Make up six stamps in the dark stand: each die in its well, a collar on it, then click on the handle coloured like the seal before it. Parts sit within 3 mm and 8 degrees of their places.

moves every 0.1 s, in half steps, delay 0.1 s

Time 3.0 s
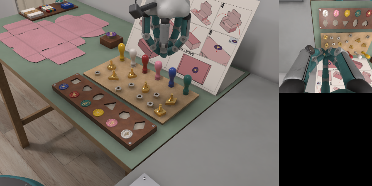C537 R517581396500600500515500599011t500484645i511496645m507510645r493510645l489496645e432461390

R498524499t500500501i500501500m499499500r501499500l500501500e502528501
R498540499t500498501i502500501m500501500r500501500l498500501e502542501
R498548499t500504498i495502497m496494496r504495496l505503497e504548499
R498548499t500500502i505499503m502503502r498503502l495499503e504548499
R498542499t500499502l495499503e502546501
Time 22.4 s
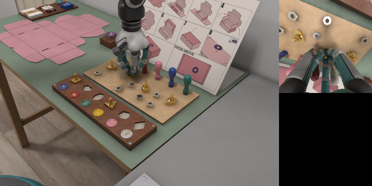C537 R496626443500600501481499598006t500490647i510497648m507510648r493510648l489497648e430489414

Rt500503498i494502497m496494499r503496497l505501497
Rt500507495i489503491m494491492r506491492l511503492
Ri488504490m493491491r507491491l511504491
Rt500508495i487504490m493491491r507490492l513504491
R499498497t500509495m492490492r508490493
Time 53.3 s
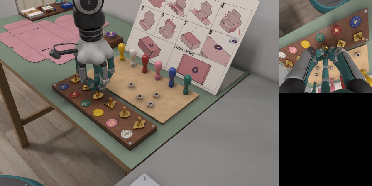C537 R471618411500600500554500584015t500485647i514495646m509513647r491513647l485495646e418469398

R498514499
R498518499t500505498i494501498m495493496r505495497l505503497
R501516498t500502499i498500499m498498499r502498499l502501499
R501512498t500499500i500500499m500501500r499500500l499500500
R499506497r499500500
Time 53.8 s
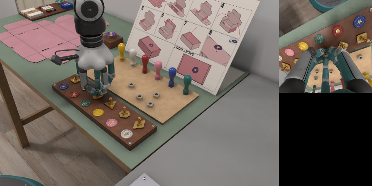C537 R471622411500600500554500584016t500485648i515495647m510513648r491513647l485495647e420472399

Rt500499500i501500500m500500499r499501500l499500500
Rm501500500l499500500
R498498499t500497499i503499500m502502499r498503499l497499499
Rt500493499i506498500m504505499r497505499l494498500
Rt500494499m503504499r497504499
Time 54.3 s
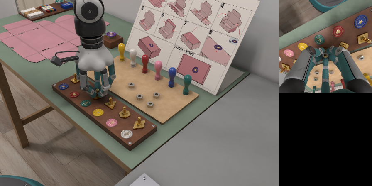C537 R471623411500600500554500584021t500482647i517495646m511515647r489515647l482494646e421472399

Rt500497500l497499500
hold
R498492499
R503480499
R515460499500498500500
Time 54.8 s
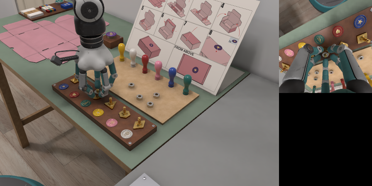C537 R471622411500600500554500584029t500477647i521493647m514518647r486519646l478493646e421472399

R534450501500494500500
R566466503500482500500
R596494504500468500500
R608514504500458500500
R600518504501454498500
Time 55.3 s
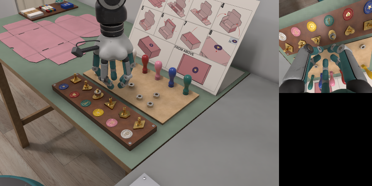C537 R487616412500600500539500592029t500477647i522493647m514518647r486519646l478493646e422473398

R575514504501462498500
R548508501501474498500
R523504501
hold
R498498499
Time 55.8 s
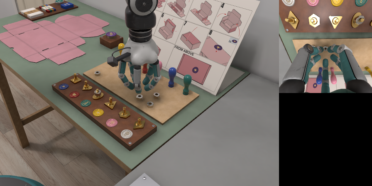C537 R502619412500600500515500599029t500477647i522493647m514518647r486519646l478493646e431484398

R496498499500500500500
hold
R499502497
R499520497
R498540499
R498544499
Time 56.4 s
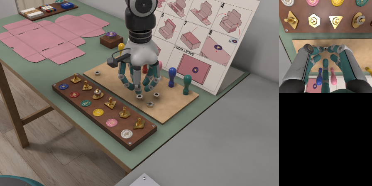C537 R502620412500600500515500599029t500477647i522493647m514518647r486519646l478493646e432485398

R500534500t500502500i498500500m499499500r501499500l501500500
R498518499t500506500i495501500m497496500r503496500l504501500
R498508499
R498502499t500506500i495502500m497496500r503496500l504501500
Rt500506500i495502500m497496500r503496500l504501500
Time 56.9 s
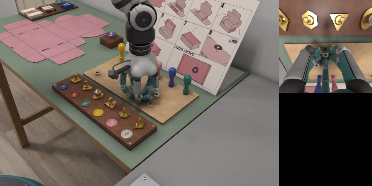C537 R502628412500600500515500599022t500482647i518494647m512516647r488516647l481494646e435490399

Rt500506500i495502500m497496500r503496500l504501500
Rt500501499i494502500m497496500r500499500l504502500
Rt500503498i498501499m499498499r501498499l501500500
Rt500507497i494502496m496495496r505494496l505502497
Rt500509496i491503494m494493494r507492494l508503495
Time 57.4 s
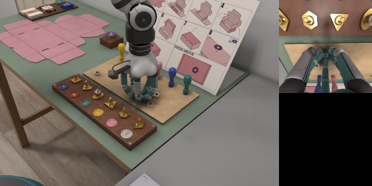C537 R502628412500600500515500599016t500485647i514495648m510513648r489514647l484494647e435490399

R499494497r506492495
R497484497
R492468485m495493496
R483456467
R474450445
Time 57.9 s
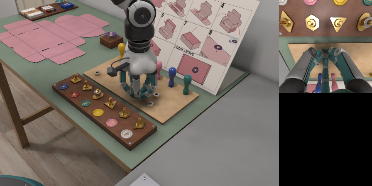C537 R501624410500600500515500599014t500487647i514496647m509513647r490514647l485495646e434487398

R466450430
R464458423
R465470427
R475494449
R487512475
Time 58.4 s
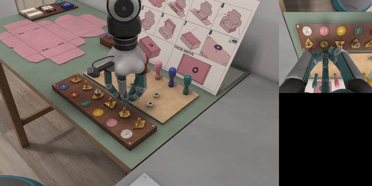C537 R493614393500600501515499599014t500487647i514496647m509513647r490514647l485495646e426476389

R494514492
hold
hold
hold
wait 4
R496504499
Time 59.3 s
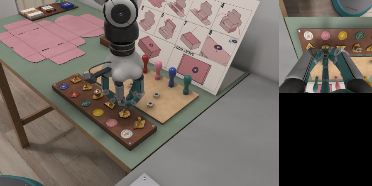C537 R492617391500600500515500599014t500487647i514496647m509513647r490514647l485495646e426476387

R494512498
R497514497
R499512497
R498512499
R498516499t500505498i494502497m495495497r505495497l505503497
